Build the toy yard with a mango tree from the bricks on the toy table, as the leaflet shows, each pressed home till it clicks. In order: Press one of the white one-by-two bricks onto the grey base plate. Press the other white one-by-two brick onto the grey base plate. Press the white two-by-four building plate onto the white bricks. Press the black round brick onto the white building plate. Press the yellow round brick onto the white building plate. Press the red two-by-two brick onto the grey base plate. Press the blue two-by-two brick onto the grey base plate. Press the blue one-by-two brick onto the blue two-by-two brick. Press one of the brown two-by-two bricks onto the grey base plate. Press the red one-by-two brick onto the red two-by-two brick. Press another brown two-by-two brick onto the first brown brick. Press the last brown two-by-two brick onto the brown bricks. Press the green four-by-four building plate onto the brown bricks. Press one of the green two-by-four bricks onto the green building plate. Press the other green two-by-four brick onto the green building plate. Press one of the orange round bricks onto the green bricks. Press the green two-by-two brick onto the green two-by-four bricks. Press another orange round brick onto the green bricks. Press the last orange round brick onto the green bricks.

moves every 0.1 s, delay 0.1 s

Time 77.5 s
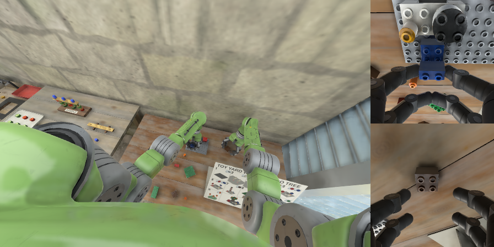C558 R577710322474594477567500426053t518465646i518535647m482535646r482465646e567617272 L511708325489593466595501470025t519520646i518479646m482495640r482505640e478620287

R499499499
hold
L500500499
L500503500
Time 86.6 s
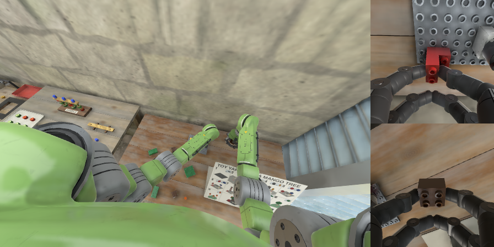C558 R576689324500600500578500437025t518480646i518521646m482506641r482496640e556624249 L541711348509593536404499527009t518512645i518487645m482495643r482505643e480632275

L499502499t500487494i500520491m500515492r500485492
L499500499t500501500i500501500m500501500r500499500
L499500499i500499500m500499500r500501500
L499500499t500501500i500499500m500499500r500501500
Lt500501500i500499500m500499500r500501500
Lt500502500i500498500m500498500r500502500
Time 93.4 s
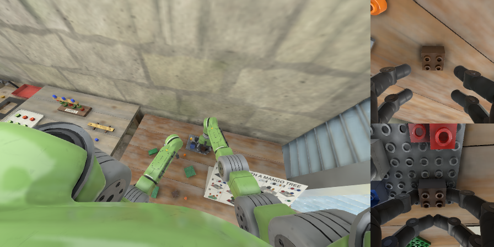C558 R531716321489594469595501470028t518479645i518522646m482508642r482495641e545625271 L478711329489594532405500467054t518535646i518465647m482466646r482534646e450635242

Rt500498500i500503501m500502500r500498500
Rt500494500i500507501m500512502r500487503
Rt500493501i500508501m500515504r500483505
Rt501495501i500509501m500515504r500483504
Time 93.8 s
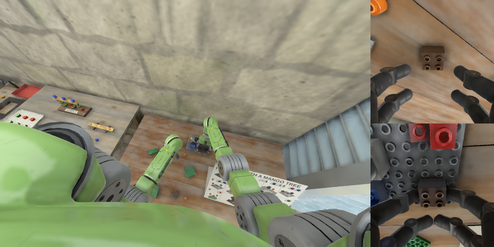C558 R531716322489594468596501471032t518476645i518524646m482511642r482491641e545625272 L478711329489594532405500467054t518535646i518465647m482466646r482534646e450635242

Rt501499501i500509501r500489503
Ri500507501m500505501r500494501
Ri500500501m500503501r500496501
Ri500495500
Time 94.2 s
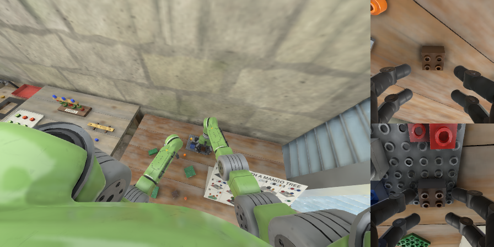C558 R531716321489594468596501471046t519472646i518533647m482525646r482475646e545625271 L478711329489594532405500467054t518535646i518465647m482466646r482534646e450635242

hold
R500497500
R500491500i500496499
R500485499i500498500
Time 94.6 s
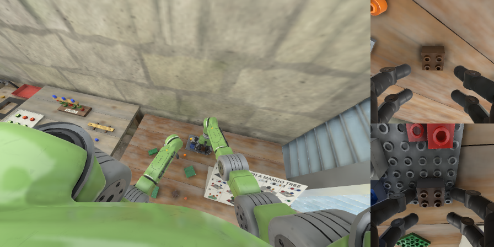C558 R531716321489594468596501471043t519472646i518530647m482527647r482473646e545625271 L478711329489594532405500467054t518535646i518465647m482466646r482534646e450635242

R500481499
R501483499499500499500
R503490498
R507497497
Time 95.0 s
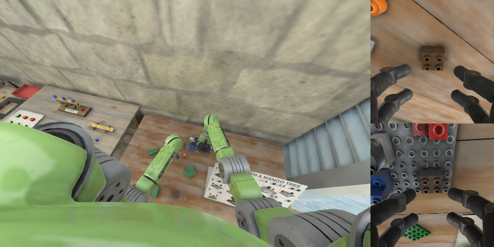C558 R531709321490594468596501471040t519472646i518528647m482527647r482473646e545624269 L478711329489594532405500467054t518535646i518465647m482466646r482534646e450635242

R512501496
R515502495
R512501496
R508502497
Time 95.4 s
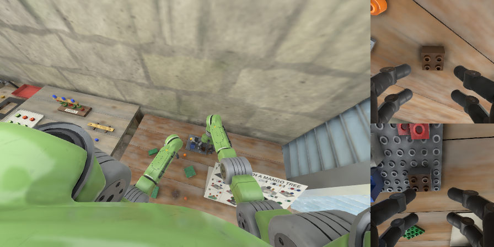C558 R536709320490594467596500471040t519472646i518528647m482527647r482473646e547624268 L478711329489594532405500467054t518535646i518465647m482466646r482534646e450635242

R503506498e501497503
R500510498e500496504 Le500503500
R500512497
R500512496
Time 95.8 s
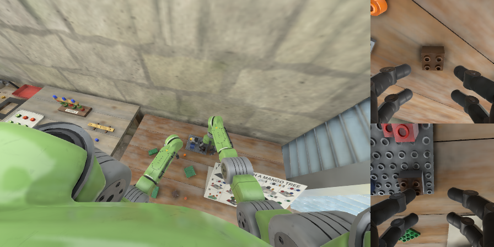C558 R538712319490594467596500471040t519472646i518528647m482527647r482473646e548623269 L478712329489594532405500467054t518535646i518465647m482466646r482534646e450635242

R501516495
R502518493t501498502
R503518493t501496503
Rt502495504
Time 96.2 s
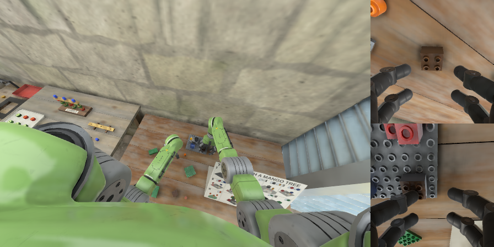C558 R538713321488595470596503471036t517476644i518528647m482527647r482473646e549624270 L478711330489594533405500467054t518535646i518465647m482466646r482534646e451636244

R504517492t502494504
Rt502493505
Rt502492505
Rt503491505 L501503502t500497500i500504500m500503500r500497500
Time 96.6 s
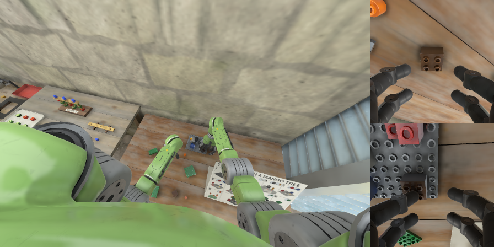C558 R538713321487595471596504471036t517476644i518528647m482527647r482473646e549624269 L478711330489594533405500467054t518535646i518465647m482466646r482534646e450636244

Rt503491505 L501511502t500491500i500509500m500509500r500491500
Rt504490505 L501516502t500489500i500512500m500512500r500488500
Rt504490505 L501513502500499500500t500489500i500512500m500512500r500488500
Rt504489505 L501508502t500489500i500512500m500511500r500489500
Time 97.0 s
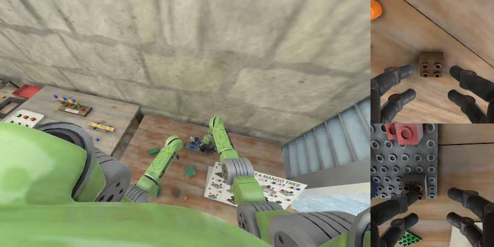C558 R538712322487595472596504471036t516475645i518528647m482527647r482473646e549624269 L478714330489594533405500467043t518529646i518470647m482470646r482530646e451637245

Rt505488504 Lt500496499i500507498m500506498r500494498
Lt500487495i500520492m500518493r500482493
Rt505487504 Lt500477489i500533483m500529485r500471485
Rt506487504 Lt500473487i500537480m500531483r500469483
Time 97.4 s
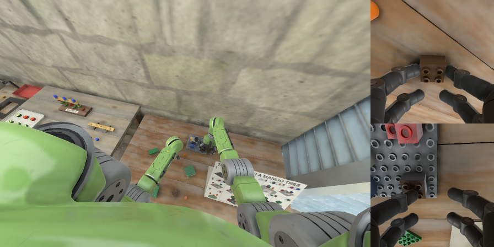C558 R538712322487595472596504471037t517475646i518528647m482527647r482473646e549624269 L478717331489594533406500467028t518522647i518478647m482482645r482518645e451637245

Lt500471487i500539480m500522488r500478488
Rt506486504 Li500539479
hold
hold
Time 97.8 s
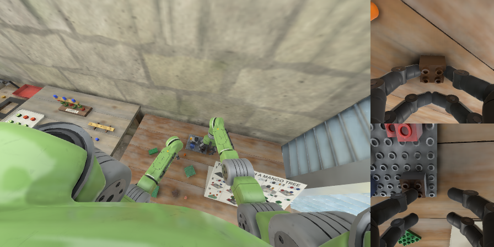C558 R538712322487595472596505471037t519475646i518528647m482527647r482473646e549624269 L478717331489594533406500467025t518520646i518479646m482495641r482505641e451637246

Rt505485503 L501501504
L501502506
hold
hold
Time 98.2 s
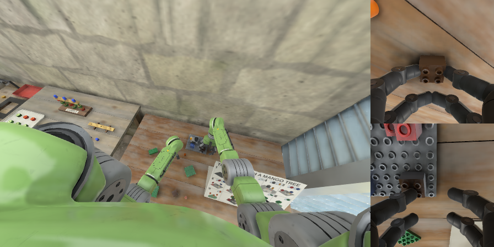C558 R538712321487595472596505471038t519474645i518528647m482527647r482473646e549625269 L478717332489594533406500467025t518520646i518479646m482495641r482505641e451637246

R502518495495501496500t504486504
hold
Rt504483504i500503500m500503500r500497500
R502510498t504478503i500507500m500508500r500492500
R502501500t504476503i500507500r500493500
R500495502t503477502
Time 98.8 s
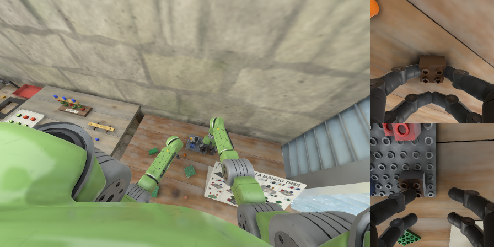C558 R538712321487595471596504471042t519472646i518530647m482530647r482470646e549624269 L478717331489594533406500467025t518520646i518479646m482495641r482505641e451637246

R499490501
R500479502499504497500t500498500
R502469504500510495500t497510499
R505460511501524491500t496514499
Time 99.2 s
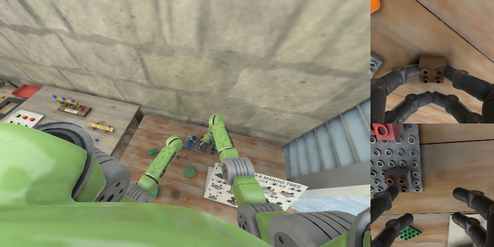C558 R538707320489594468595500468069t522450648i518534647m482535647r482466646e548622267 L478717330489594532406500467025t518520646i518479646m482495641r482505641e451637243

R508456517502537487500t497512499 L500500499
R509457519503543486500t499507499 L502489500500501500500
R508461518503545487500 L506475500500502500500
R508463517504545488500 L521468499499507500500
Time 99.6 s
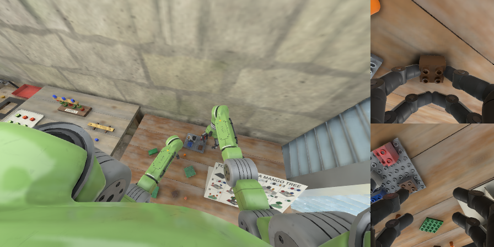C558 R541689327492597477568488427055t519464647i518535647m482535647r482465646e549619266 L478715330489594532406500467025t518520646i518479646m482495641r482505641e451636244

R507465515505545489500 L537468499499512500500
R507465515505546490500 L549477499499517500500
R508464517505546492500 L557487499499520500500
R509461519506545494500 L559494499500521500500
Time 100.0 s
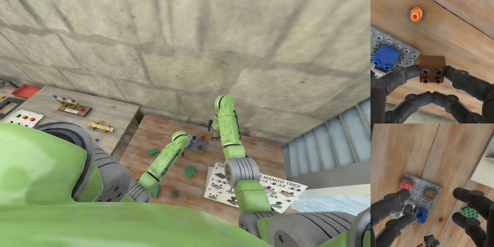C558 R544675334496599487512487402054t519465647i518535647m482535647r482465646e549617266 L489703330493594533402500480025t518520646i518479646m482495641r482505641e452634247

R509459520506545495500 L559497499500522500500
R507463517505536497500 L559501499500520499500
R505470513504524498500 L557503499501518499500
R503482507502512499500 L546508499501513499500
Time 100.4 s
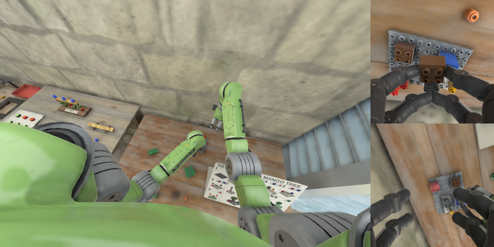C558 R548658343499600497447497415054t519465647i518535647m482535647r482465646e549613270 L515701330502594533401499511025t518520646i518479646m482495641r482505641e460635256

L532512499501507499500
L517514499500503499500
R500500498500500500500 L505512499
L499507499
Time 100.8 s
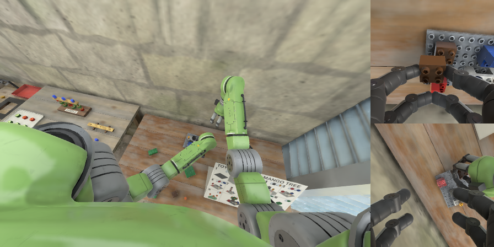C558 R549652346500600500434500425054t519465647i518535647m482535647r482465646e549611271 L533706329508594534404499527025t518520646i518479646m482495641r482505641e468635261

hold
hold
hold
hold
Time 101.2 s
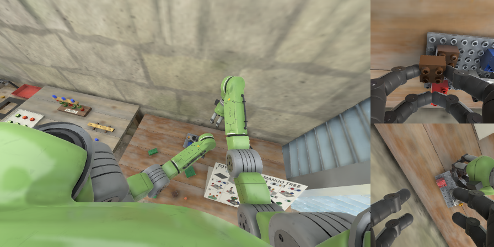C558 R549652346500600500434500425054t519465647i518535647m482535647r482465646e549611271 L533708329509594533404499527025t518520646i518479646m482495641r482505641e468635261

hold
hold
R499499499 L499499497
L499498496
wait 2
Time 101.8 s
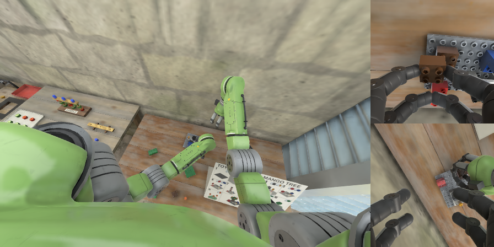C558 R549652346500600500434500425054t519465647i518535647m482535647r482465646e549611271 L533707328509594533404499527025t518520646i518479646m482495641r482505641e467635261

hold
L491494503500503500500
L483490507500504500500
L486497506500503500500
L494507502
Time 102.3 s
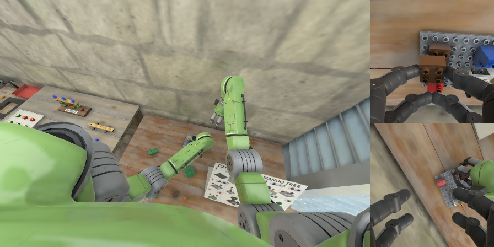C558 R549652346500600500434500425054t519465647i518535647m482535647r482465646e549611271 L531706330510594533405499530025t518520646i518479646m482495641r482505641e465635260

L498508499
hold
hold
hold
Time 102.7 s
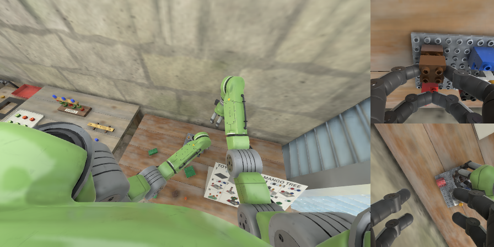C558 R549652346500600500434500425054t519465647i518535647m482535647r482465646e549611271 L528707331510594533405499532025t518520646i518479646m482495641r482505641e465636260

L500502500
L500504500500501500500
hold
hold
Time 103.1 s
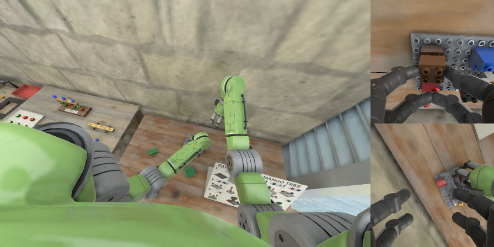C558 R549652346500600500434500425054t519465647i518535647m482535647r482465646e549611271 L528708331510594533405499532025t518520646i518479646m482495641r482505641e465636260

L500500499
hold
hold
L500501499
L500504499501500499500
